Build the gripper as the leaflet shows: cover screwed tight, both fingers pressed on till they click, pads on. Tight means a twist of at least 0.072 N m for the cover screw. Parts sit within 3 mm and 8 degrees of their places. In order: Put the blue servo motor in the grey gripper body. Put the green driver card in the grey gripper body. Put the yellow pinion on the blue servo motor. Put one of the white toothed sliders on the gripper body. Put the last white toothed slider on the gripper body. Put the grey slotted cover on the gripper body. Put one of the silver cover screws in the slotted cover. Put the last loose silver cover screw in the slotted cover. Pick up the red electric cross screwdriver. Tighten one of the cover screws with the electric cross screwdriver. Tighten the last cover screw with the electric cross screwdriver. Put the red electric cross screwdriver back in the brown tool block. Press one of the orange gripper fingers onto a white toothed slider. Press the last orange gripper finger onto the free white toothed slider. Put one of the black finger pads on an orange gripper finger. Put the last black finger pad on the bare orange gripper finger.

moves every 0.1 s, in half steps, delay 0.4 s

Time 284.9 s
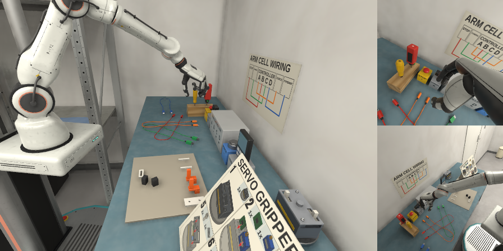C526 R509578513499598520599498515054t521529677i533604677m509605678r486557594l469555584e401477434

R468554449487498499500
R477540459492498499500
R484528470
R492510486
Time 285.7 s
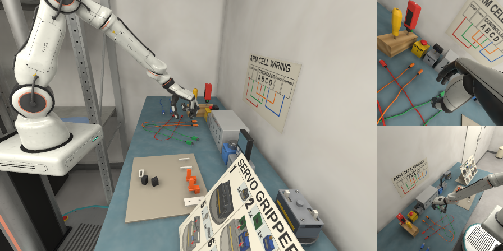C526 R496602490502600502598497519054t521529677i533604677m509604678r486557594l469555584e396475431

hold
R499500497
hold
hold
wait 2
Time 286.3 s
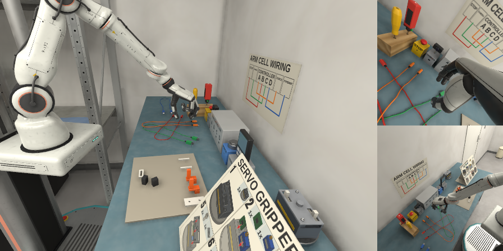C526 R496602490502600501598498518054t521529677i533604677m509604678r486557594l469555584e396475431

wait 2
B501496500
B502488500
B504478500
R500496496 B506468500
B508460500
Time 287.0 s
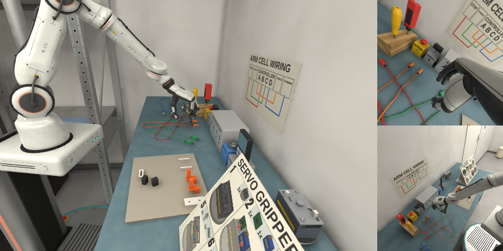C526 R496602490502600501598498518054t521529677i533604677m509604678r486557594l469555584e397475431

B509453500
B511447501
B512441501
B512437500
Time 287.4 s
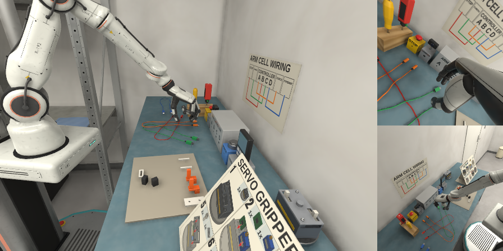C526 R497602479502600501598498518054t521529677i533604677m509604678r486557594l469555584e397475421

B512436500
B513434500
B513433500
B513435500
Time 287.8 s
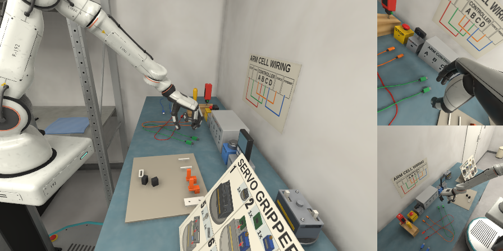C526 R500602454502600501598498519054t521529677i533604677m509604678r486557594l469555584e400475398

B512438501
B511443501
B510450500
B509455500
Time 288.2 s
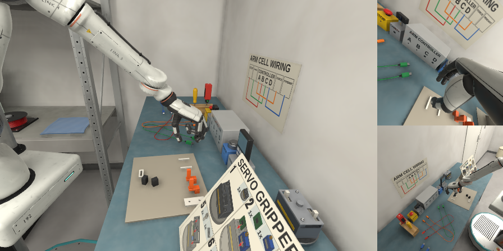C526 R503602425502600501598498519054t521529677i533604677m509604678r486557594l469555584e403475369

B508462500
B506472500
B504481500
B501490500
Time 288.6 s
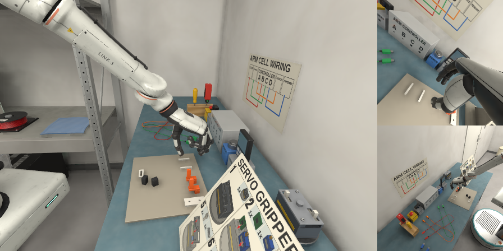C526 R505602401502600501598498519054t521529677i533604677m509604678r486557594l469555584e406475344

hold
hold
hold
hold
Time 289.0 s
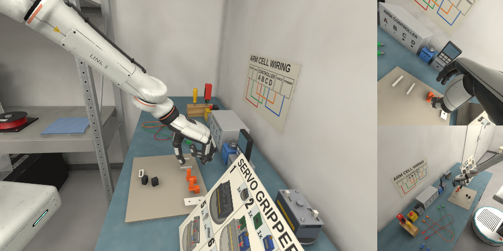C526 R507602389502600502598498519054t521529677i533604677m509604678r486557594l469555584e407475330

hold
hold
hold
hold
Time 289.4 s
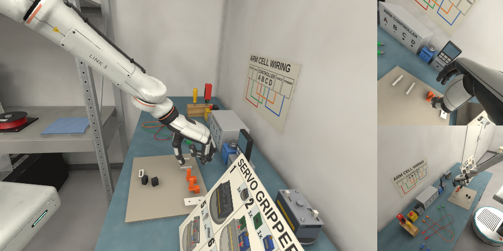C526 R507602389502600501598498519054t521529677i533604677m509604678r486557594l469555584e407475330

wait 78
R498512495t500503500i500499501m500497500
R497530490t500504500i500497501m500495500
R497548492501500498500t500504500i500496500
R498554495i500498500m500499500
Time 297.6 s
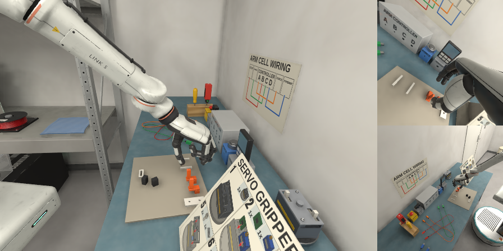C526 R507602389502600501598498519054t521529677i533604677m509604678r486557594l469555584e407475330

R499552497501502496500t501509499i500496499m500497499r500501497l501500498
R498548499t500502500i500499500m500499500r499500500l501500500
R497538501t500499500m501500500r500500501
R498526499
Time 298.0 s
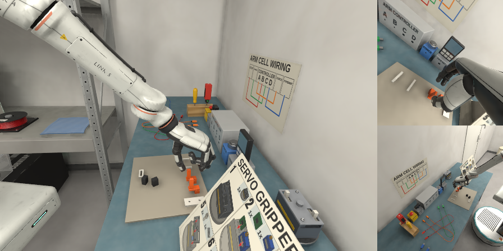C526 R506610388502600501598497519046t521533677i533601678m509600678r486557594l469555584e410476331

R499512497m500501500
hold
hold
hold
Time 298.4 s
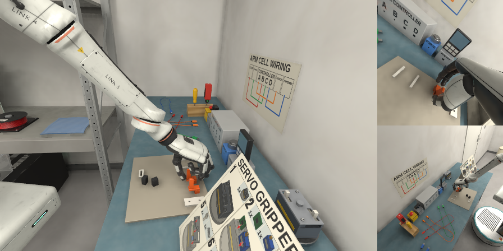C526 R506620388503600501598497518043t521535676i533600678m509599678r486557594l470555584e415480335

Rt500502500i500497500m500498500
Rt500505500i500495500m500495500
hold
Rt500504500i500495500m500495500
Rt500499500i500495500m500495500
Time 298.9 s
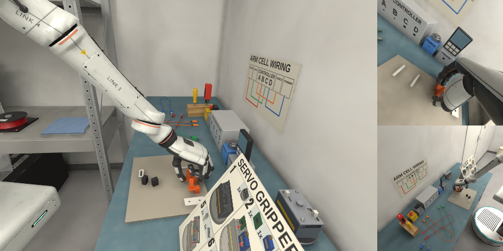C526 R506621388503600502598496518045t521534676i533600678m509600678r486557594l470555584e416481336

Ri500495500m500499500
Rt500505499i500499499m500499499
Rt501516497i500496499m500496498r500501497l500501497
Rt502524494i499493497m500492497r500500496l501500496
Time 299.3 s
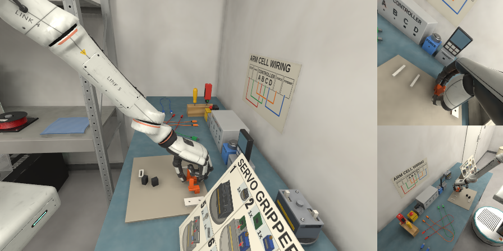C526 R506621388503600501598496518036t521537677i533594678m509594678r486557594l470555584e416481336

Rt501517496i499493498m500493498r500500496l501501496
Rt501518496i499491498m500491498r499500496l501501496
Rt502520495i499490498m500490497r499500496
Rr500500496l500501497
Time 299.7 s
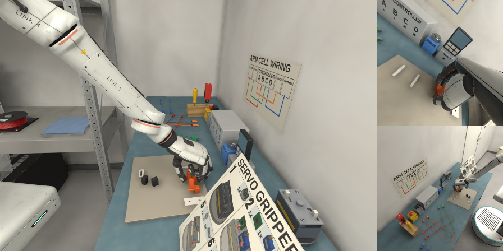C526 R506621388503600501598496518034t521538677i534593678m509594677r486557592l470556583e416481336

Rt502522494r500501496l500501497
Rm499490496r500501496l500501497
hold
Rt502523494i498490497r500501496l500501497
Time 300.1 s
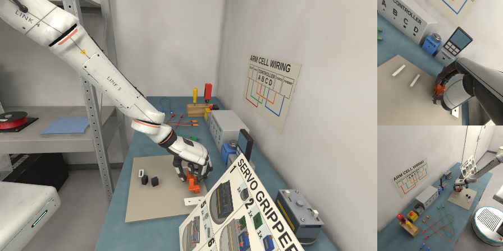C526 R506621388503600501598496518033t521538677i534592678m509593678r486557587l470557578e416481336

hold
Rt502524493m500490496r500502498l500501498
Rr499502499
hold
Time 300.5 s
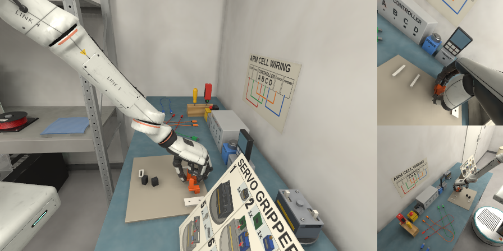C526 R506621388503600501598496518032t522539676i534592678m509593678r486558583l470558575e416481336

Rr499502499
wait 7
R501482498
R501464498
R504442495
R512428492500502500500
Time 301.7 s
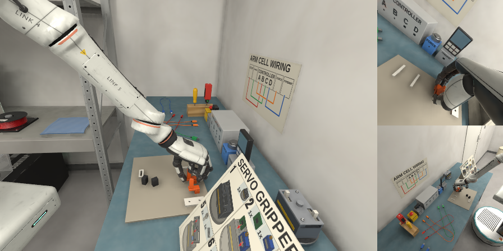C526 R506621388503600501598496518032t522539676i534592678m509593677r485561580l469559572e416481336

R531420486
R550420481499504502500
R569430473
R581440469500504500500
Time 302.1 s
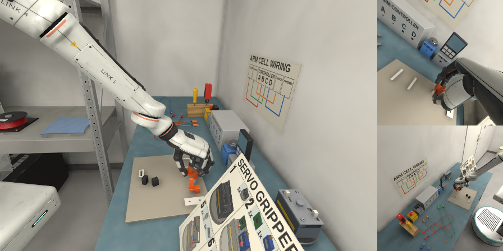C526 R507612388504600502598496518032t522539676i534592678m509593678r485561580l469559572e413478333

R589454466500504500500
R591462465500504500500
R593470461501504498500
R593472455501506498500
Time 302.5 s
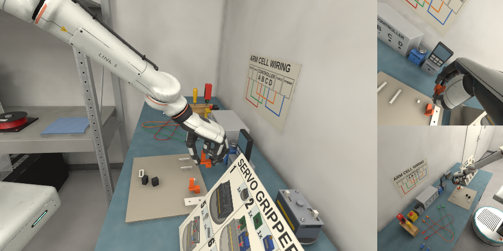C526 R520596383504600501599496515032t522539676i534592678m509593678r485561580l469559572e411476328

R591478448
R590484445500504496500
R586490439500506496500
R583494436
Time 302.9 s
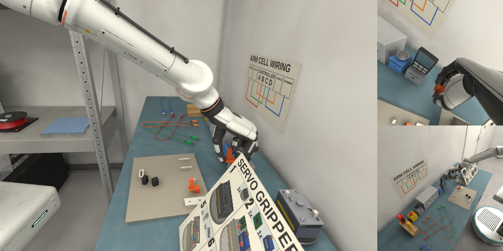C526 R541589376503600502599497511032t522539676i534592678m509593678r485561580l469559572e420480327

R581502431501504498500
R578508427501506498500
R573510430500506496500
R569514433500504496500t502523494i498489497m500489496
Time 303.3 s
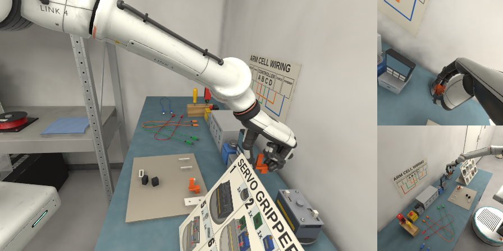C526 R561586364503600501600497508032t522539676i534592678m509593678r485561580l469559572e431488325

R557520443500504496500
R547524452
R529526470
R514524486
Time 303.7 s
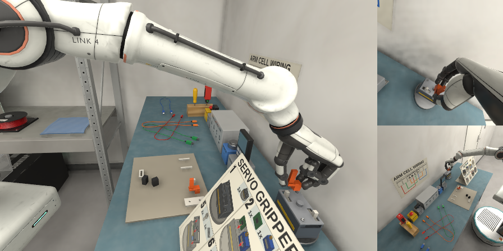C526 R578588349503600502600497505032t522539676i534592678m509593678r485561580l469559572e443499321

R502514494
R499502497
hold
hold
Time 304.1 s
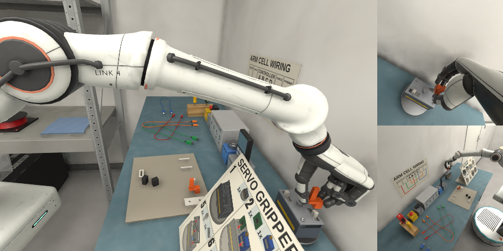C526 R587595340504600502600496503032t522539676i534592678m509593678r485561580l469559572e451510318

hold
hold
hold
R496498499
hold
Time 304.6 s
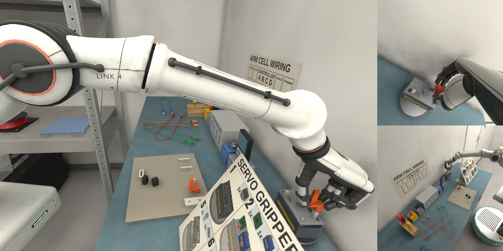C526 R588595340505600501600495503032t522539676i534592678m509593678r485561580l469559572e451510318

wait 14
R497498497502500501500
R496500494
R497500492
R498500495500498500500
R497502497
R496504499
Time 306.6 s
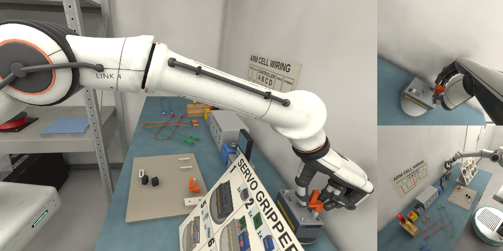C526 R587596340504600502600496503032t522539676i534592678m509593678r485561580l469559572e451510318

R496504499
R498504499
R498506499
R498508499
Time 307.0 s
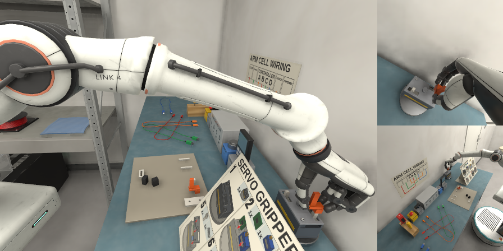C526 R587597339504600502600496504032t522539676i534592678m509593678r485561580l469559572e451510317

R497510497
R497510497
R497510497
R497510497
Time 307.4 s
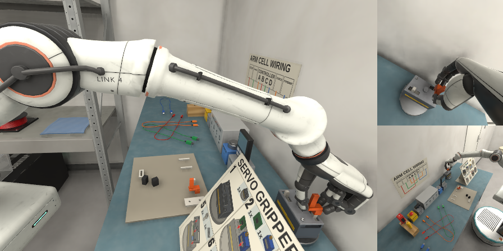C526 R587598339504600502600496504032t522539676i534592678m509593678r485561580l469559572e452511317

R499506497
R497508497
hold
hold
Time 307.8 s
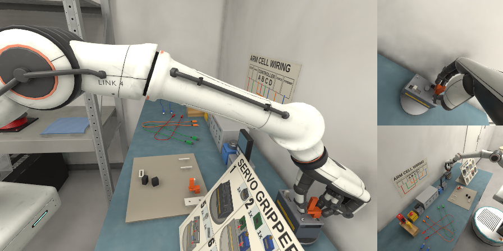C526 R587601339504600502600496504032t522539676i534592678m509593677r485561580l469559572e452511317

hold
hold
hold
R496506499
R496502499
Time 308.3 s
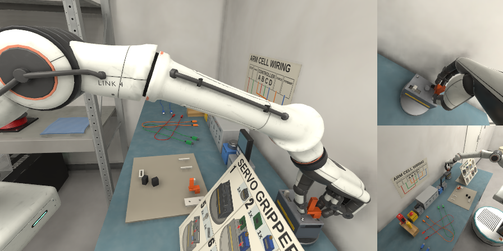C526 R587601339504600502600495504032t522539676i534592678m509593677r485561580l469559572e452512317

R496496499
R497494497
R497492497
hold
hold
R498494499
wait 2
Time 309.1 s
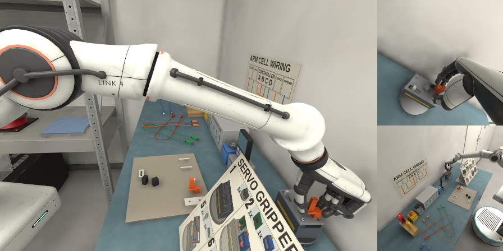C526 R587601339504600502600496504032t522539676i534592678m509593677r485561580l469559572e452511317

hold
hold
hold
hold
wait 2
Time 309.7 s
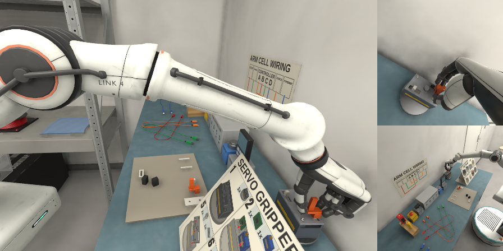C526 R587601339504600502600496504032t522539676i534592678m509593677r485561580l469559572e452511317

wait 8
Rt501517495i498491497m500492497
Rt500506499i499497499m500497499
Rt500499500i500501500m500501500
Rt500499500i500501500
Rt500499500i500502500m500502500
Rt500498500i500502500m500502500
Rt500496500i500505500m500505500r500499502l500499502
Rm500504500r500500505l500500504
Rt500498500r500499506l500498505
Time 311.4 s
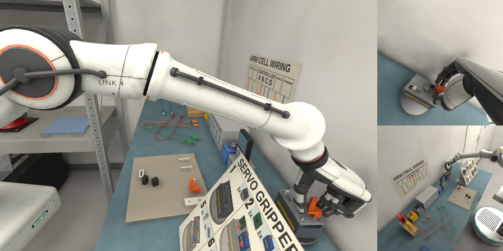C526 R587600339504600502600496504036t522537677i534594678m509594678r485561580l469559572e452511317

Rr501495506l501497508
Rr500496506
Rr500499506l501500504
Rr500501505l501500502
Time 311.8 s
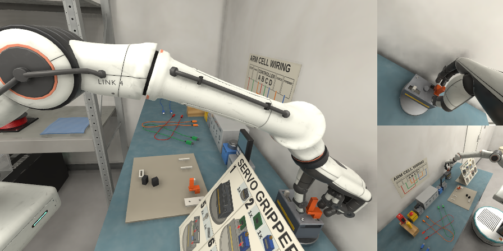C526 R587600339504600502600496504045t522533677i534599678m509599678r486560583l468559575e452511317

Rr500500503l501500502
R496496499r500500502
R496486499l500499501
R498474499
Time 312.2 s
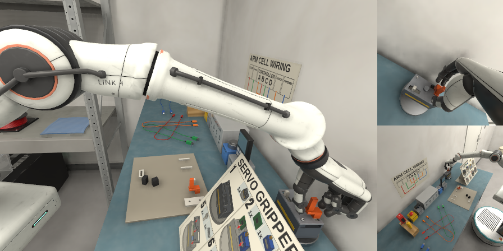C526 R587600339504600502600496504045t522533677i534599678m509600678r486557590l469556582e452511317

R498458499
R496448499
R497444497
R494450500500502500500
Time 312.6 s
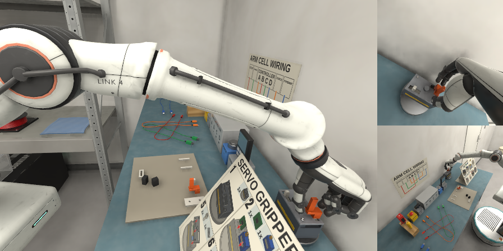C526 R587600339504600502600496504045t522533677i534599678m509600678r486557593l470556584e452511317

R481466516500508500500
R464482537500516500500
R447490554499526502500
R434490564499534502500
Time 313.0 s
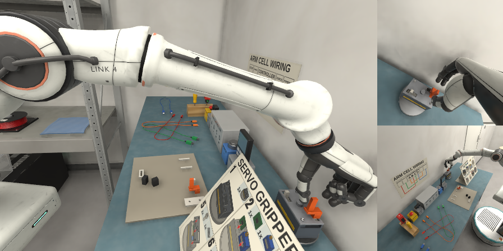C526 R587589339504600502600496504045t522533677i534599678m509600678r486557593l469555584e450508317

R428492568497536501500
R424494569497538501500
R426498563499538502500
R429500556499538502500
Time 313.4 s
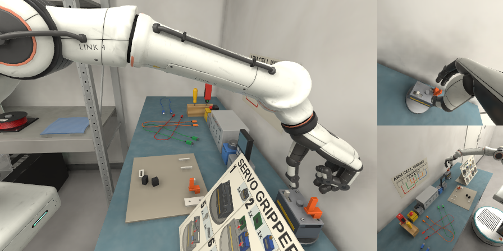C526 R580585346504600502600496491045t522533677i534599678m509600678r486557593l469555584e444501321

R431504550499538504500
R432506546499536504500
R436506542499536504500
R439506536499536504500
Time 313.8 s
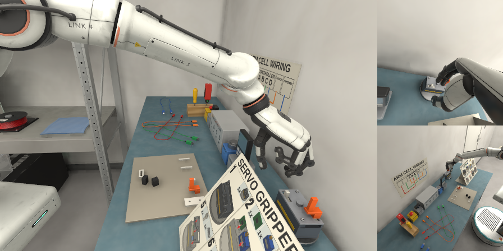C526 R563584362505600501592496461045t522533677i534599678m509600678r486557593l469555584e434493333

R443510531500536504500
R444514527500538504500
R448514523499538504500
R449512521499538504500
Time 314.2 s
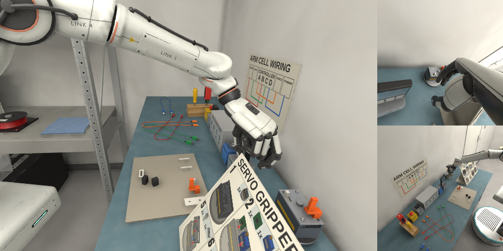C526 R551585372505600500579496439045t522533677i534599678m509600678r486557593l469555584e431493338

R453514516501536503500
R454516514501538503500
R456516508500538504500
R461516506500536504500
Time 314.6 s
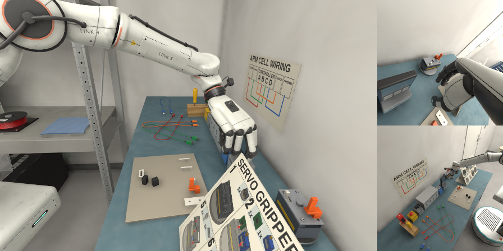C526 R539587378504600499559497419045t522533677i534599678m509600678r486557593l469555584e431496345

R464516503501536503500
R464516503501538503500
R466516499501538503500
R469516496501536503500
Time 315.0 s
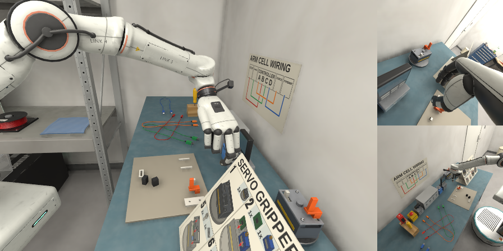C526 R529590381503600499533498406045t522533677i534599678m509600678r486557593l469555584e432501350

R474514496501536503500
R474516494501538503500
R477516493501536503500
R478514491501536503500
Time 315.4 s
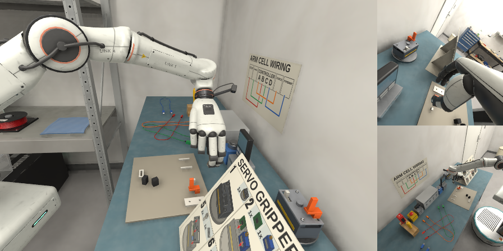C526 R522593382502600499506499400045t522533677i534599678m509600678r486557593l469555584e434507353

R480512490502536501500
R482512491502538501500
R482512491501536503500
R485512490501536503500
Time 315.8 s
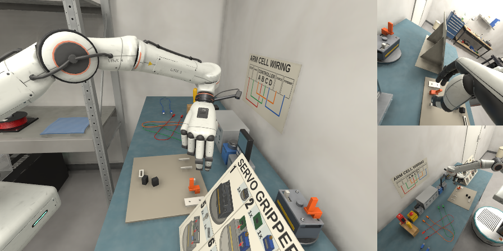C526 R517597382501600499478499403045t522533677i534599678m509600678r486557593l469555584e438512354

R485510488502536501500
R485508488502538501500
R487508489502538501500
R491508490502536501500
